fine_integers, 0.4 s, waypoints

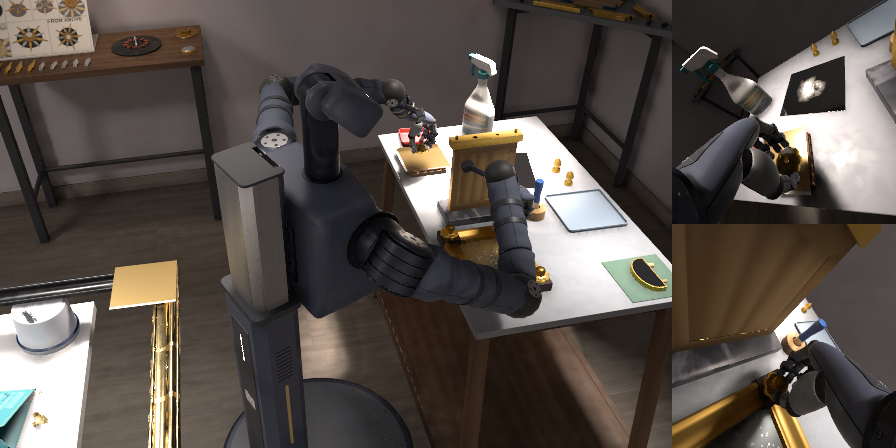R 601 -20 804, 0 1 -100, 97 24 0, 17, tips 14 31 124, 22 63 125, 4 62 125, -12 58 121, -27 60 110. L 607 337 851, 0 0 -100, -100 1 0, 40, tips 15 -20 124, 21 -74 125, 4 -75 125, -12 -69 122, -28 -71 109. Base. Camera -561 -975 1887, 44 67 -60, 83 -56 -2
60100,-2024,80366,-19397,-24646,-55,1653,1425,3096,12410,2171,6317,12524,357,6181,12485,-1242,5766,12132,-2710,5978,10964,60694,33664,85056,22146,-22281,-4,3956,1550,-2004,12412,2093,-7429,12535,397,-7491,12498,-1213,-6853,12157,-2782,-7064,10916,0,0,0

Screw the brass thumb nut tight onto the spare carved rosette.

60235,-2104,80449,-21760,-22698,36,169,1609,4441,12005,2052,5513,12306,386,5995,12417,-1242,5830,12134,-2702,5975,10965,60752,33643,85060,22142,-22284,-5,2459,1676,-3424,12115,2081,-6480,12363,408,-7015,12413,-1218,-6937,12164,-2772,-7110,10914,4,0,-4
